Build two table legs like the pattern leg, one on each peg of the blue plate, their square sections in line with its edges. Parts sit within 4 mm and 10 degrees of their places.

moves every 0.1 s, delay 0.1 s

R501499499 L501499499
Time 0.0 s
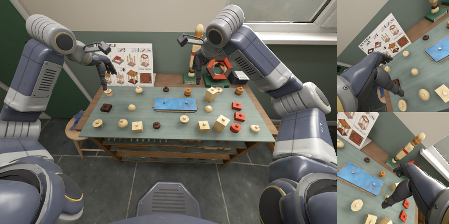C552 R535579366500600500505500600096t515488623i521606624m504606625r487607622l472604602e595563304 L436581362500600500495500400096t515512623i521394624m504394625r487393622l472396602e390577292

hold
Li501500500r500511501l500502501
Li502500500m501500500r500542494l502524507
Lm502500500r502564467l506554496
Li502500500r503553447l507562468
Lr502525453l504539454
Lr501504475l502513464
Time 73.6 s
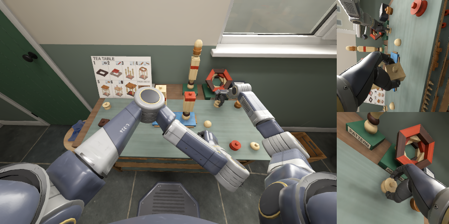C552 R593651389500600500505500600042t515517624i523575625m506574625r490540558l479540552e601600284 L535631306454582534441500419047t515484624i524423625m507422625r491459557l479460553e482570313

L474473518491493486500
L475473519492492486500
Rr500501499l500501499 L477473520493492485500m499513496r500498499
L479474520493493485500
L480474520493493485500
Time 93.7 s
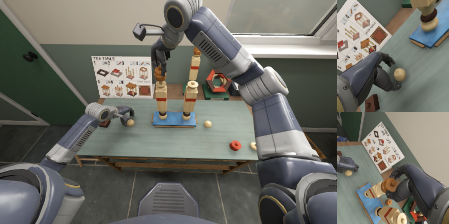C552 R494570360500600500455500589039t516520624i524573626m507573625r490543556l478541551e570558314 L441648352500600500469500405062t515491625i524415625m506415625r490460566l479461559e393612262

R501511499 L501513499t500495500i500505500m500505500
R501510499 L501512499499500500500m500505500
R501508498e504503499 L501510499t500496500i500505500m500505500
R501507499t502520496i498490498m500490497 L500508499t500496500i500505500m500505500e501502500
R501504499t501507499i499497499m500497499 L500506499t500496500i500505500m500505500e501500499
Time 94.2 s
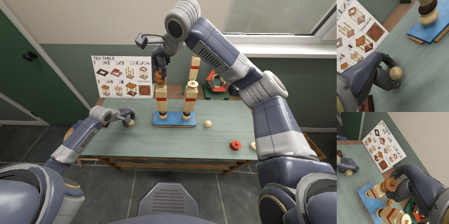C552 R494575360499600500455500589039t516520624i524573626m507573625r490543556l478541551e572560314 L441654352500600499469499405050t515486625i524421625m506421625r490460566l479461559e394613261

R501502498t500499500i500501500m500501500 Lt500496500i500505500m500505500e501499500
Rt500498500i500502500m500502500 L501501499t500496500i500505500m500505500
R501499499t500497500i500503500m500503500 Lt500496500i500505500m500505500
Rt500496500i500504500m500504500 Lt500496499i500502499m500502499
Rt500495500i500506500m500506500r500498503l501499504 Lt501485497i499506499m500505498r500500498l500499498
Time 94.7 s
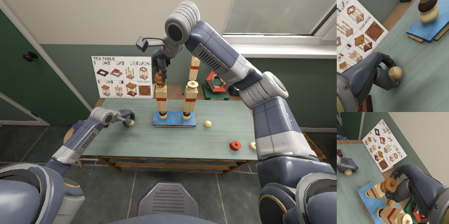C552 R494576360499600500455500589045t516517624i524576626m507576625r490543556l478541551e572561314 L441656353500600499469499405042t515484625i524427626m506427626r490460566l479461559e394614261

Rm500504500r500499503l500499503 Lt502475494i499510497m500509496r500500497l501500497
Rt499498500r500498506l501498506 Lt502473493i499512497m499511496l501499497
Rr500499503l500499503 Li499514497m499513496r500500497l501499497
R501498499t499497500i500503500m500504500r500500502l500500503 L501498499r500500497
R501491499t500496500i500504500r500500502l500500502 L501489500l500500498
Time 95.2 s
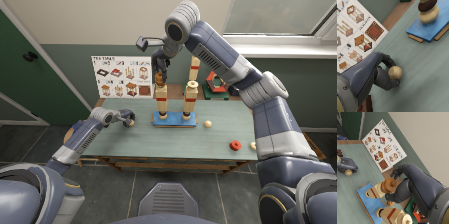C552 R494576360499600500455500589054t515512624i524581626m507581625r490541562l478539556e572561314 L441656353500600499469499405039t515481624i524427625m506428625r490460562l479460555e394614260

R503482499 L502478501r500500497l500500498
R511477505500497500500r500500502l501500502 L506467505
R521479512500495500500r500500502 L511459509r500499497l500499498e492482527
R532493520500493500500r500500502l501500501 L514453513e492476534
R539508525500491500500 L516450514e495473537
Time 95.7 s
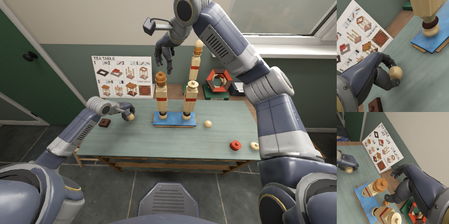C552 R500567364499600500450500587061t515508624i524585626m507585625r490541564l478540559e573557313 L444640356500600499469499405038t515481624i524427625m506428625r491459558l479459553e392609268

R541519526500489500500r500499501 L518449514r499499499l500499499e499472537
R539525525500488500500r500499501 L519449514e502471537
R537529523500488500500 L519449513e505469537
R535532521501488500500 L520450512i498514497r500499499l500500499e508467536
R532535519501488500500 L521450511e511466534
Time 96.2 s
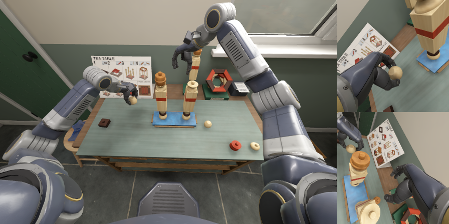C552 R521580378499600499433500574062t515508624i524585626m507585625r490540566l479539559e583566310 L454612363499600499469499405038t515481624i524427625m506428625r490458557l478458551e392593287

R530538517501487500500 L522450510e513466531
R527541514501487500500 L524451508e516466529
R523543511500487499500 L525452507e519466527
R518546508500487499500 L527452505e522467525
R513549505501487500500 L529453503501500500500e525467523
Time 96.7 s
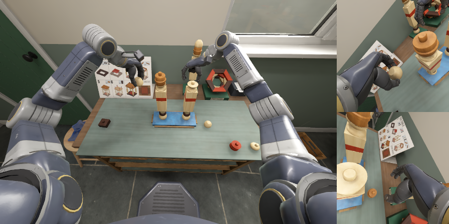C552 R536603386500600499417500556062t515508624i524585626m507585625r490540566l479539559e585577307 L467585368499600499469499405038t515481624i524427625m506428625r490457556l478458551e400574304

R508550500501488500500 L532456499
R503550496501489500500 L534459494
R498549494501490499500 L537465488e528471514
R495545493500491499500 L538475483e527475511
R495537493500493500500 L531491482
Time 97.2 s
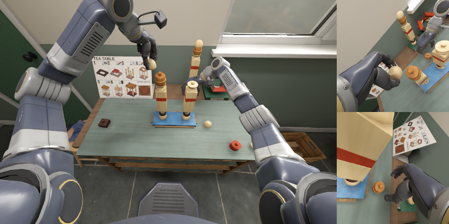C552 R538631386500600500407500537062t515508624i524585626m507585625r490540566l479539559e582588305 L486564365499600500469500405038t515481624i524427625m506428625r490457556l478458551e415556314

R497528495501495500500 L521505484
R498515497 L510506491
R498504498 L502502496
hold
hold
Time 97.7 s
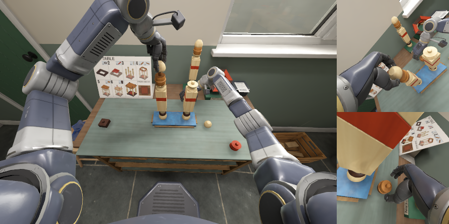C552 R537641384500600500405500531062t515508624i524585626m507585625r490540566l479539559e579593304 L494564360499600500469500405038t515481624i524427625m506428625r490457556l478458551e421553316

hold
hold
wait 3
R499505499 L500504499
R499511499499500500500t500504500i500496500m500496500 L500509500
R499514498t500505500m500495500 L499512500499500499500
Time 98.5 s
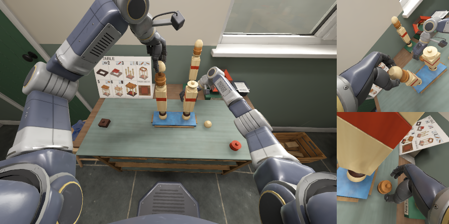C552 R537642385500600501405500531062t515508624i524585626m507585625r490540566l479539559e579594304 L494565360499600500469500405038t515481624i524427625m506428625r490457556l478458551e421554316

R500513499t500505500i500496500m500495500 L499511499
R500511499t500505500i500495500m500495500 L500509499500500500500i497514497m501512497
R500508498t500504500i500495500m500495500 L500507498t501480496i498511498m501509498
R500505498t500504500i500495500m500495500 L500504498t500493499i500504499m500503499
R500503498t500504500i500494500m500495500 L500502499t500501500i501499500m499500500
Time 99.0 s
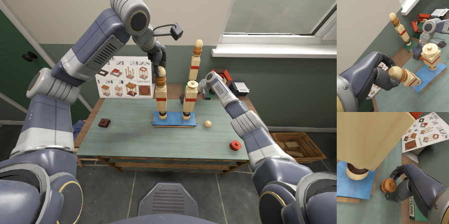C552 R536649384500600499405500531048t515515624i524578626m507577625r490540566l479539559e576595304 L493571360500600499469499405039t515481624i523427625m506428625r490457556l478458551e420558316

Rt500504500i500494500m500495500 Lt500502500i500498500m499498500
R500500499t499500500i500494500m500499500 L500499499t500503500i500497500m500497500
Rt500501500i499498500m500499500 Lt500503500i500496500m500496500
Rt501511498i499495498m500495498r500500499l500500499 Lt500505500i500494500m500493500r500500503l500501504
Rt502522496i499491498m499490497r500500497l500500497 Lm500494500r500501504l500501503
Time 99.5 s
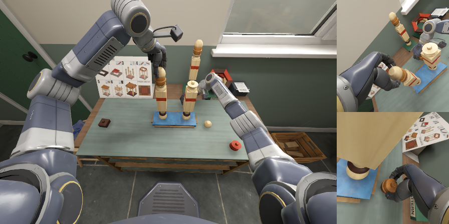C552 R536650385500600499405500531042t515516625i524572626m507574626r490540566l479539559e576596304 L493571360500600499469499405046t515485624i524424625m506425625r490457556l478458551e420558316

R500498498t502521496i499492498m499491497l501500497 L500498499t500502500m501496500r500502507l501502506
R500490498i499491498r500500497 L500490498t500504500i500495500m501495500r500501504l500500503
R502479497500502500500i499490498m500491498r500500497l501501498e509493500 L498481499r500499504l500499503
R506467495501504500500l500500498 L488478507r500500502l500500502
R511458493501507500500t501520496r500500497l500500498 L476481516500499500500r500500502l500500502e491491495
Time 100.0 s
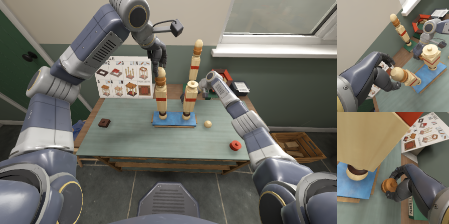C552 R537646384500600499405500532039t515519624i524572625m506573625r490540562l479540556e578595304 L493567360500600499469499405059t515490624i524416625m506416625r490459563l478460556e420556316

R513453492500509500500t501523495i498488498m500489497r500501497l500500498 L463496518500498500500e481500491
R514450491499511500500t502525494i498487497m500488496l500501498 L454511515501497500500r500501501l501500501e472514487
R513449490499512500500t502526493r500501497l500501498 L452524507r500501501e470524485
R512448489500513500500r500501498l500501498 L455530498500498500500e467527481
R512448487500513500500t503526493 L459534490500497500500r500500501l500501501
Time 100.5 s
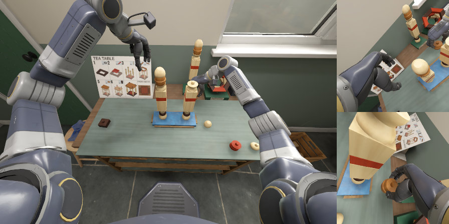C552 R544620380500600500413500549038t515519624i524571626m506572625r490541558l478541553e591590300 L473568369500600500472500404061t515492624i524415625m506415625r490460565l479460559e409559311

R511448486500514500500 L463536484500497500500
R509448486500514500500r500501499l500501499 L466538480500497500500
R506449486500514500500e511475500 L469538477500497500500
R503449485500514500500e509472501 L473538476500498500500
R498449482499513500500e505472502 L476537477500498501500
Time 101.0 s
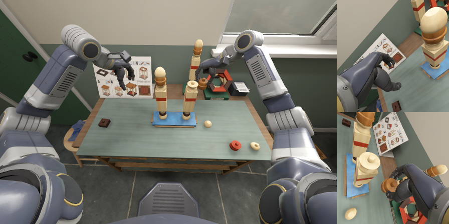C552 R549592373500600501429500570038t515519624i524572626m506572625r490542556l478542551e599580297 L453589361501600500478500403062t515492624i524415625m506415625r490460566l478461560e392578296

R491451480499513501500e501472504 L483533481
R483456478500512501500e498473505 L490526486500499500500
R472468477500511500500 L495514493
R465482479500510500500 L498504497
R469498484500508500500 L500500499
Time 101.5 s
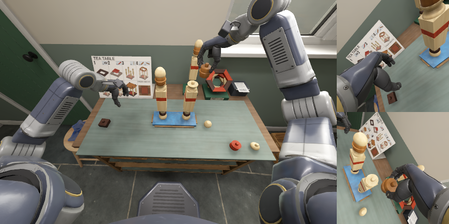C552 R541568363500600500447500585038t515519624i524572626m506572625r490542556l478542551e600565300 L444604353500600500480500402062t515492624i524415625m506415625r490460566l478461560e387591282

R477509489499505500500
R488508494
hold
R501500498
hold
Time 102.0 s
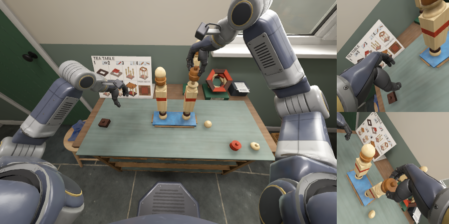C552 R531569358500600500454500589038t515519624i524572626m506572625r490542556l478542551e596565302 L444605353500600500480500402062t515492624i524415625m506415625r490460566l478461560e387591282

R501500499
R501504499501500501500
R501509499
R501511499
R500510499501501500500
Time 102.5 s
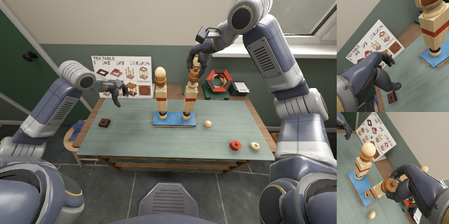C552 R531571358499600500454499589038t515519624i524572626m506572625r490542556l478542551e597567302 L445605353500600500480500402062t515492624i524415625m506415625r490460566l478461560e387591282

R500509499
R501507499500500500500t502520496i498490498m500490497
R501505499t501507499i499496499m500497499e501501499
Rt500499500i500501500m500501500e503499498
R500500498t500498500i500502500m500502500
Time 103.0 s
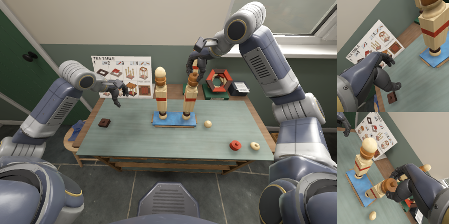C552 R531576358499600501455499589039t515518624i524572626m506573625r490542556l478542551e598570301 L444605353500600500480500402062t515492624i524415625m506415625r490460566l478461560e387591282

Rt500497500i500503500m500503500
R500499499t500496500i500504500m500504500
R500498499i500506500m500505500r500498502l500499501 L502499498
R500491499t500490500i500512500m500512500r500498506l501498505 L507496495500501500500
R502482498t500492500i500511500m500510500l500498504 L514494490500502500500
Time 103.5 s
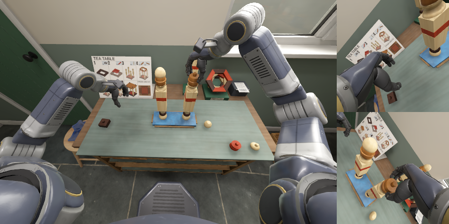C552 R531576358499600501455499589049t515514624i524577626m506578625r490542556l478542551e598569301 L445605353500600500480500402062t515492624i524415625m506415625r490460566l478461560e387591282

R507473495500502500500l501498504 L525496484500503500500e504495510
R513468490500504500500r500500502l500499504 L534499480500504500500e507496514
R524469483500505500500r500500502l501499504 L541503477500505500500e511498518
R533473477500507500500r500500502l500501503e519486485 L545505476500505500500e514500521
R539480474500508500500r500500502l500500502e528483474 L547507477500506500500e519500524
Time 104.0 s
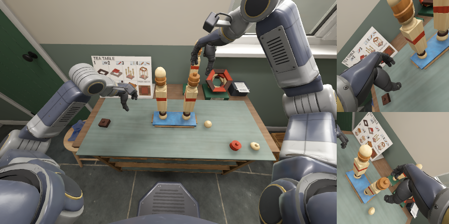C552 R537562354499600501459499591067t515506624i524588626m506588625r490540563l478539558e600561300 L459604344500600500474500404062t515492624i524415625m506415625r490460566l478461560e390589287

R541487473500509500500r500500502l500500501e534482465 L547509478500506500500e522500526
R542494472499509500500r500500502e534486459 L547510479500507500500e525501526
R542500472499509500500e531493457 L547510481500507500500e529501527
R541507472499509499500e527502457 L548512483500507500500e532501527
R539513473499509499500e523510458 L548513484500508500500e534501525
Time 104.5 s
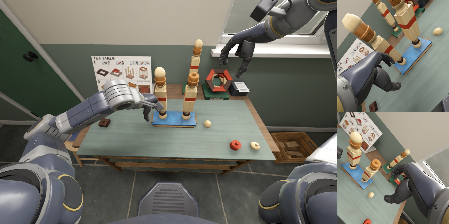C552 R559556339499600501475499597067t515506624i524588626m506588625r490540566l478539560e616554280 L485609332500600500462500407062t515492624i524415625m506415625r490460566l478461560e403589301

R536518476500508500500e521510454 L548513486500508499500e536502522
R531522479500506500500e516513457 L548514489500507499500e538503519
R522523483499505500500 L547515491500507500500e539504516
R513521489 L547515494500508500500e538501514
R505512495500502499500 L547517498500508499500
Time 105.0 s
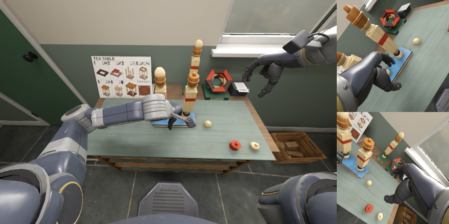C552 R576567327500600501489499599067t515506624i524588626m506588625r490540566l478539560e626561257 L511617325499600500449500414062t515492624i524415625m506415625r490460566l478461560e424590313

R500503499500501499500 L547517501500507499500
L546518504500507499500
L545519508501507499500e532500504
R499499498 L543520513501507499500
L541520518501507499500
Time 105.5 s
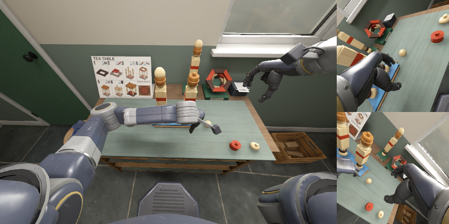C552 R578570326500600500491500600067t515506624i524588626m506588625r490540566l478539560e626564255 L538627326499600500438499422062t515492624i524415625m506415625r490460566l478461560e445591317

L539522523500507499500
L536522527500506499500
L530522530500505499500e528498497
L524522531501504499500e524498496
L517520527501504499500e520501495
